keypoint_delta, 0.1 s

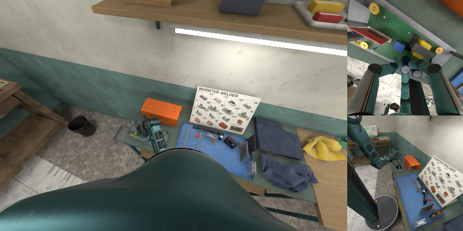R -180 775 321, -1 100 0, 92 1 -38, 18, tips 0 -16 151, 15 9 151, -15 9 151. Base. Camera 843, 0 84 54, 100 0 0

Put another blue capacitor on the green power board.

R500504500514500494486500506t500519489i473485481m528485480
